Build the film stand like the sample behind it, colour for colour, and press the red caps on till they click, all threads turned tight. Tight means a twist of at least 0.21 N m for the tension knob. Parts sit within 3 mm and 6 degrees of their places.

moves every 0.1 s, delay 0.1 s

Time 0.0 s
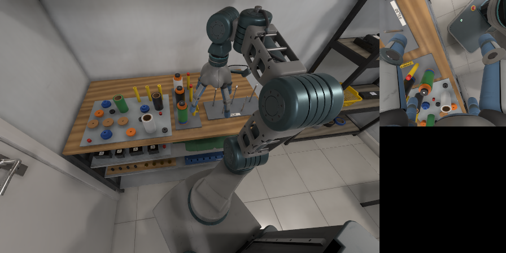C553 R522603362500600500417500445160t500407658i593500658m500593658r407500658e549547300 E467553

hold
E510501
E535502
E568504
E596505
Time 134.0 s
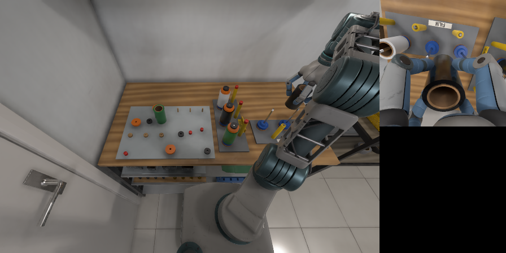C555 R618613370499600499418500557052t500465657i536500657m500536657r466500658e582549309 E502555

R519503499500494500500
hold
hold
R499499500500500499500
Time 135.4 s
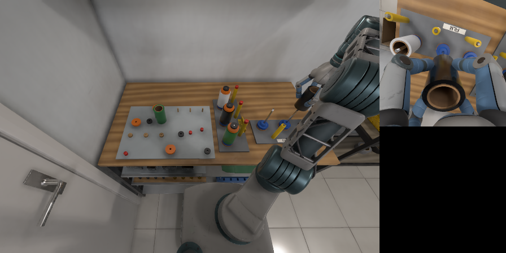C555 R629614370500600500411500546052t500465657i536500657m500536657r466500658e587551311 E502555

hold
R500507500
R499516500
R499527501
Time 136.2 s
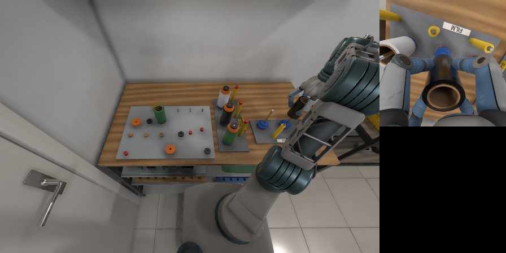C555 R629632370500600499411500546052t500465657i536500657m500536657r466500658e588552312 E502555

R500534499
R500526499t500511496
R500519500
R500512500
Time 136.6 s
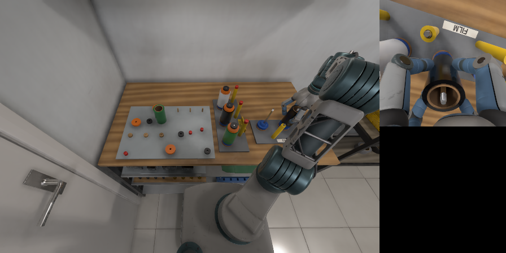C555 R629645370500600499411500546052t500465657i536500657m500536657r466500658e590553315 E502555

R499508500
R500504500
hold
R500499500
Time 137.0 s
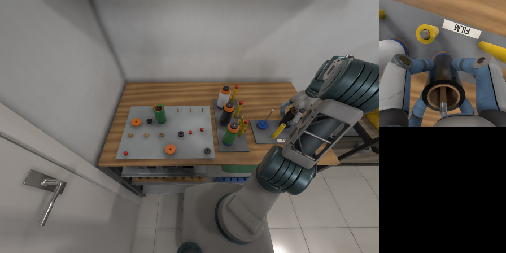C555 R629648370500600500411500546052t500465657i536500657m500536657r466500657e591554316 E502555

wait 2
R500500500500501500500t500506499i490500497m500490497r510500497
R500500500500502500500t500499500i499500500m500499500r499500500
R500499500t500498500i502500500m500502500r498500500
R500497500t500496500i504500500m500504500r496500500
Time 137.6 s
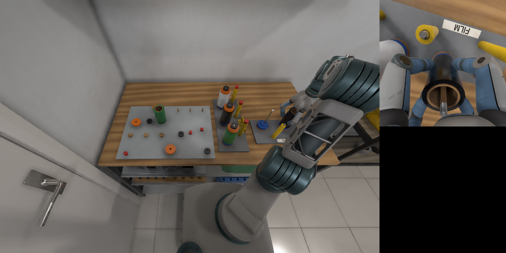C555 R629648370500600500412500547052t500465657i537500657m500536657r465500658e591554316 E502555

R500490500500499500500t500490500i511500500m500510500r488500500
R500481500500498500500t500487500i513500500m500512500r486500500
R500469500t500491500i509500500r490500500
R499459500i504500500m500505500
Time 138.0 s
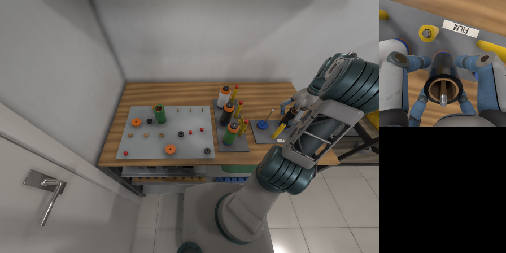C555 R629644370500600500411500546071t500455657i546500658m500544658r455500658e590553315 E502555

R493453500
R486452501
R470463502
R455478503
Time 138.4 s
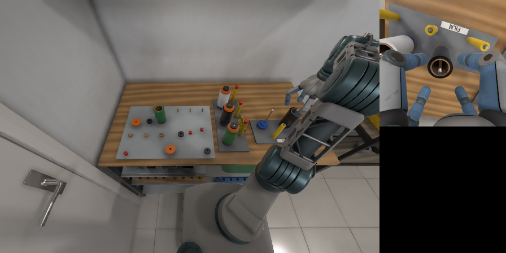C555 R626625370500600500411500546079t500451657i549500658m500549658r451500658e586550311 E502555

R446491504
R445498504
R444501504
R444501503e481496490
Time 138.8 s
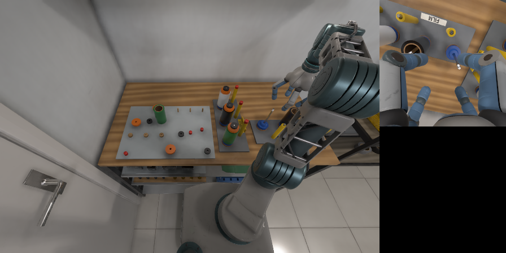C555 R608619371501600500411500546079t500451657i549500658m500549658r451500658e575547306 E502555

R444501504
R445501504
R444501504
R444501503
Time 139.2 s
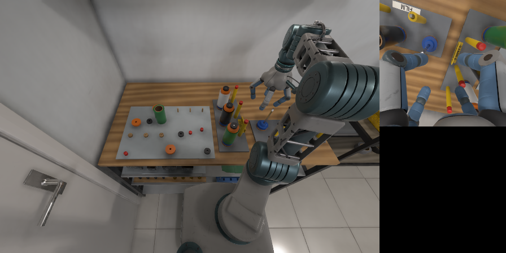C555 R582620373501600500411501546079t500451657i549500658m500549658r451500658e566546303 E502555

R445501503
R445501504
R444501504
R444501504
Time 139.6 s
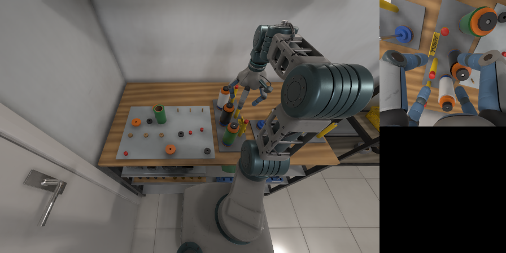C555 R561621373501600500411500546079t500451657i549500658m500549658r451500658e558546302 E502555

R445502504
R445503504
R445506503
R445508503
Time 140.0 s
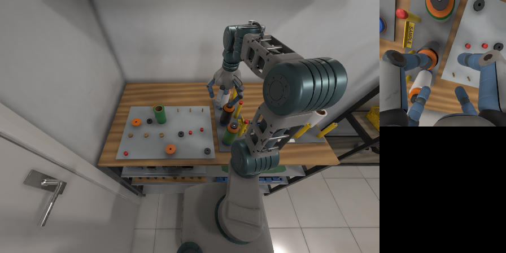C555 R535622375500600500411501546079t500451657i549500658m500549658r451500658e550546306 E502555

R445509504
R446510504
R446511504
R446511504
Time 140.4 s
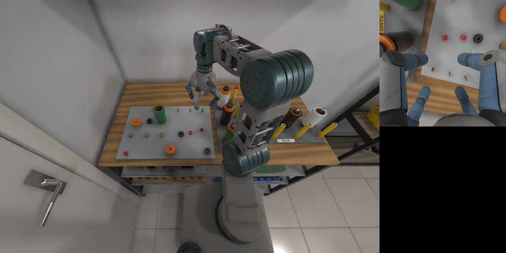C555 R514625376501600499411501546079t500451657i549500658m500549658r451500658e540547312 E502555

R446510503
R446510503
R446510504
R446511504
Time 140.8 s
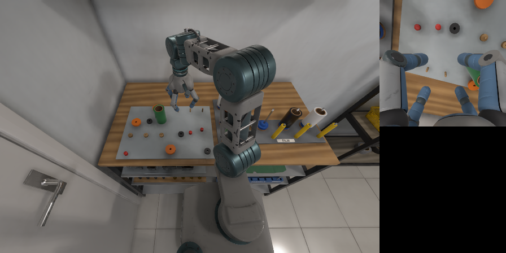C555 R488630377501600499411501546079t500451657i549500658m500549658r451500658e527549319 E502555

R449510503
R455509503
R465507502
R475505502
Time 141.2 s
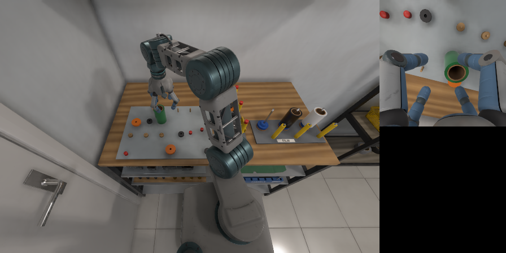C555 R467634379501600499411501546079t500451657i549500658m500549658r451500658e512554325 E502555

R487502501
hold
hold
hold
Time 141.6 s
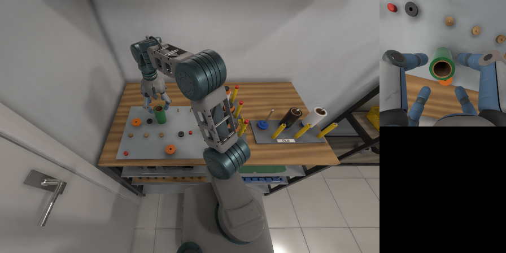C555 R460635379500600500411500546079t500451657i549500658m500549658r451500658e507556327 E502555

hold
R500519500t500505500i495500500m500495500r506500500
R501536500
R501541500t500505500i495500500m500495500
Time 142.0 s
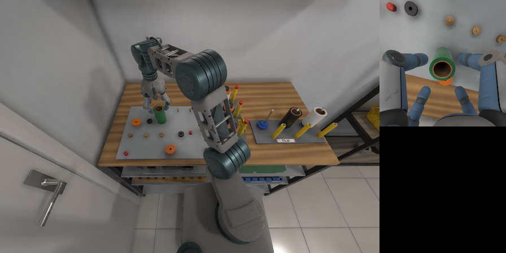C555 R460638379500600500411500546078t500452657i549500658m500549658r451500658e507556327 E502555

R501534500t500505500i495500500m500494500r506500500
R500524500t500505500i495500500m500494500r506500500
R500516500t500505500i495500500m500494500r506500500
R500508500t500505500i495500500m500494500r506500500
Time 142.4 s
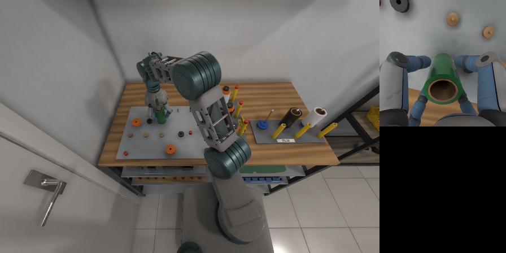C555 R460653379500600499411500546064t500459657i543500658m500542658r459500658e505559330 E502555

R500503499t500505500i495500500m500494500r506500500
Rt500505500i495500500m500494500r506500500
Rt500501500i495500500m500499500r501500500
R500500500t500503499i496500499m500495498r505500498
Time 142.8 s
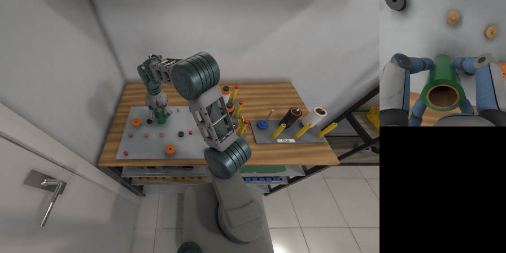C555 R460655379500600500411500546054t500464658i538500658m500537658r464500658e504560331 E502555

Rt500507497i489500496m500488495r513500495
Rt500512496i483500494m500481493r520500493
R501496500t500513496i481500493m500480493r521500492
R502489500t500512496
R506480500
R513471499
